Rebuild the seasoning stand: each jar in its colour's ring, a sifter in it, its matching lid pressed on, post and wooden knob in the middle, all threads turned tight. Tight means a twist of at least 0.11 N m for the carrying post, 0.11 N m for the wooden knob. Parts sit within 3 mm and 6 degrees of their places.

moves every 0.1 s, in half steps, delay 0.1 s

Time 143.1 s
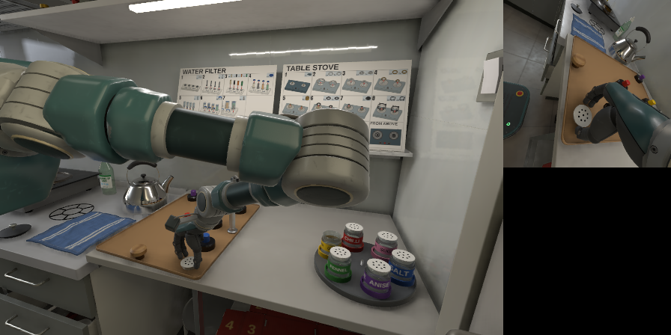C516 R463605393500600500428500569048t515515624i524578625m506578625r490540566l479539559e525518321

R498502498t500504500i500496500m500495500
Rt499500500i500501500m499500500
Rt500505499i500499500m500499499r500500499l500500499
Rt500508499i500497500m500498499r500500497l500500497
Rt501507499l501500497
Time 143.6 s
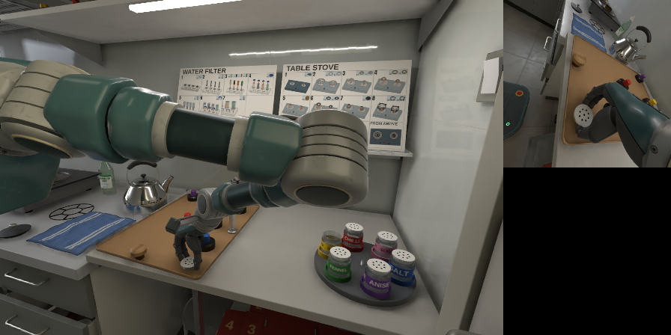C516 R463606393500600500428500569044t515517624i524576625m506575625r490540566l479539559e525518321

R498492498i499496499m500496499r500500497
R502482498t501507499r500500497l501501498
R523464501500502500500l500500498
R546450505500504500500i500496500r500500497l500500498
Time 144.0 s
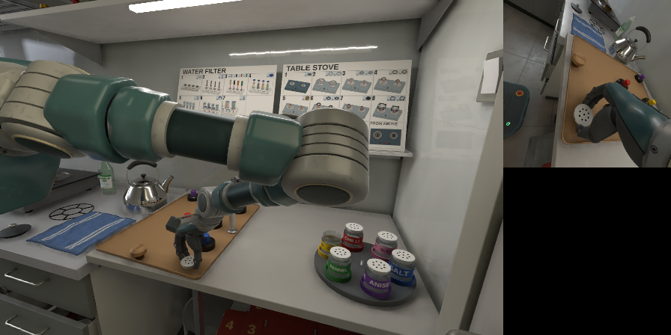C516 R463604393500600500428500569043t515517624i523575625m506575625r490540562l479539556e525517321

R575448507500508500500
R592458509500510500500m500496500r500501498l500501498
R602468511500512500500
R604476511500512500500
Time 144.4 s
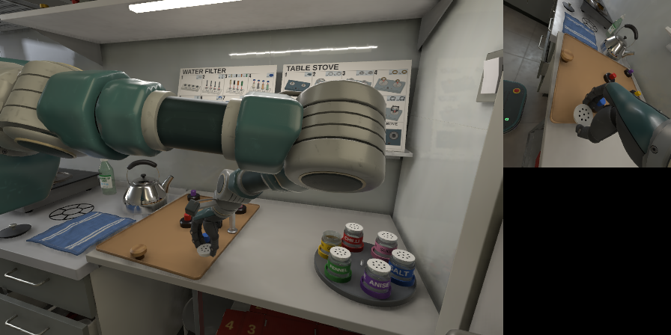C516 R479594395500600500431500573042t516518624i524575625m506574625r490540559l478540553e524509310

R607480512500512500500t500507499r500501499l500501499
R609480512500512498500
R607480512500512498500
R606480510500514498500
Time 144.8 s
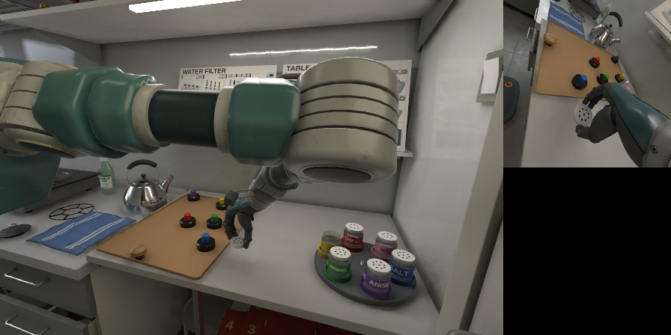C516 R502590397500600500438500578042t515517624i524575625m506574626r490541558l478541552e523506307

R606480510500514500500
R606480510500512500500
R606480510500512500500
R606480510500512498500
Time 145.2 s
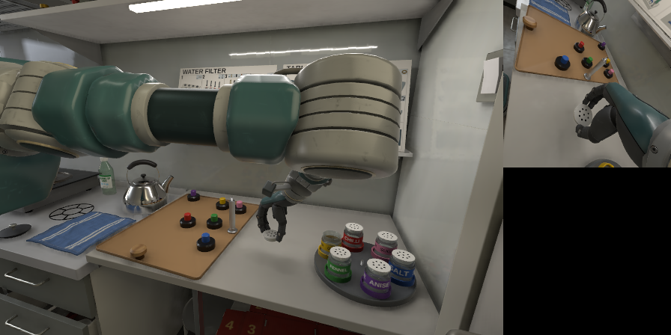C516 R524586399499600500445500584042t515517624i524575625m506574626r490541558l478541552e523506308

R608478510500512498500
R606482510500512498500
R604486511500510498500
R598494510500510498500
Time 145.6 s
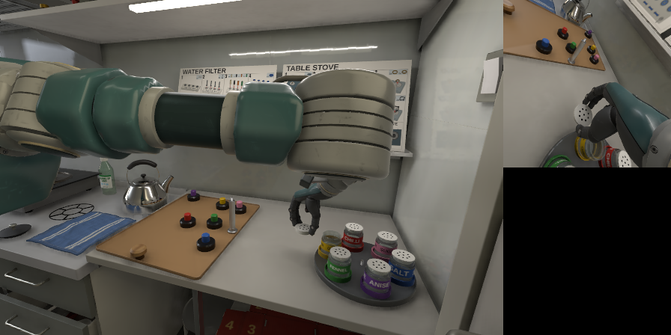C516 R546583401499600500452500588042t515517624i524575625m506574626r490541558l478541552e524509314

R575504509
R546514505e504514540
R518512500
hold
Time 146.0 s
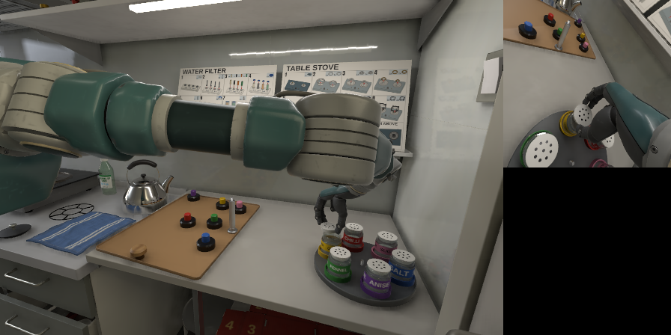C516 R560584402499600500455500590042t515517624i524575625m506574626r490541558l478541552e525512321

hold
hold
hold
R498502500493500495500
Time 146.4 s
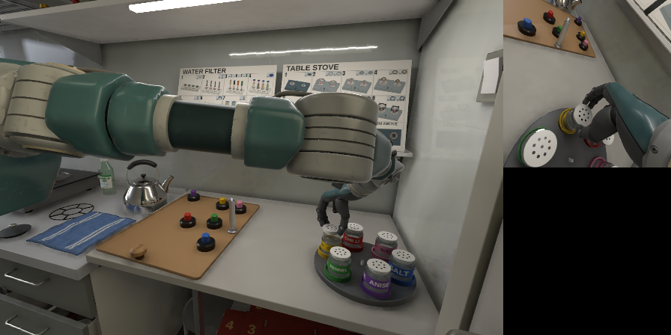C516 R560584402500600500455500590042t515517624i524575625m506574626r490541558l478541552e525512321

R500506502486500491500
R499510504488500492500
R496510501
R496506499502500502500
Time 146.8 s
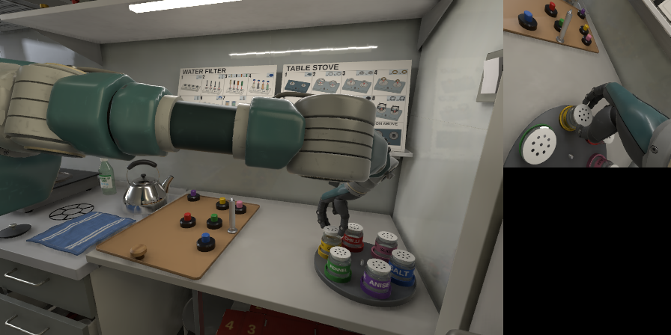C516 R561586403504600493456508589042t515517624i524575625m506574626r490541558l478541552e526512324

R494502501507500503500
R498502498514500507500
R499504496518500508500
R501502494514500507500
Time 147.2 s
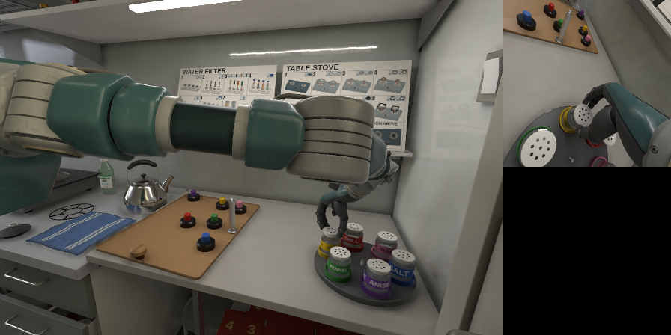C516 R560587403502600497455503589042t515517624i524575625m506574625r490541558l478541552e525513323

R497500496
hold
hold
hold
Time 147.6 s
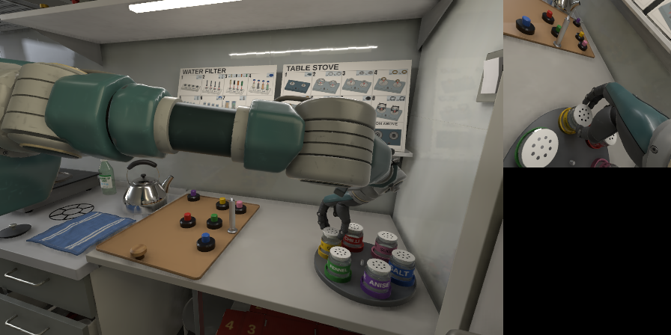C516 R561587402498600503455496589042t515517624i524575625m506574625r490541558l478541552e525513322

Rt500504500i500498500m500498500
R496496499t501500500i500499500m500499500
Rt500499500i500501500m500501500
R498492498t500499500i500502500m500502500
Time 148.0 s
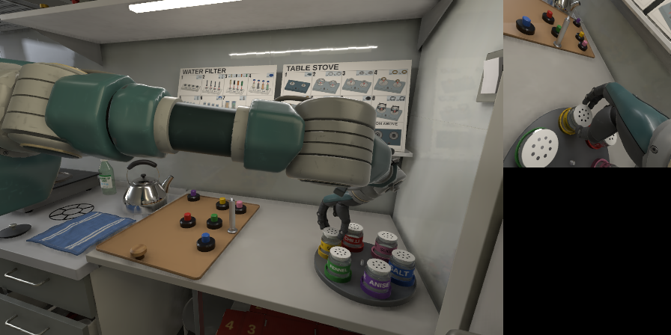C516 R561587403498600503455496589044t516515624i524575625m506574626r490541558l478541552e525513322

R498480498498500498500t500499500i500503500m500503500
R498468498493500497500t500498500i500503500m500503500
R500468492t500495500i500507500m500508500r500500502l500499502
R504480481r500499504l500499504
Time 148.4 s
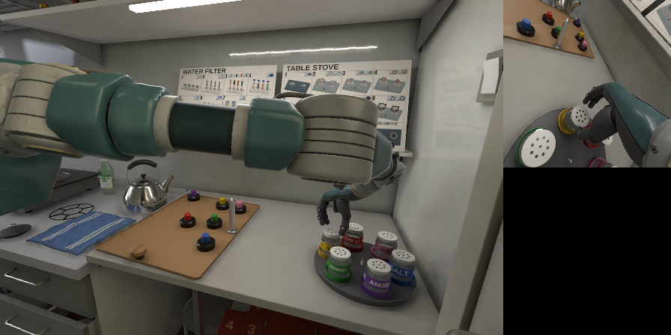C516 R561583402499600500455499589052t516513624i524580625m506579626r490541558l478541552e525512321

R513492463500500498500l500499503
R519500453l501498503
R516508460r500500502l501499503
R506516478t499500500r500500502
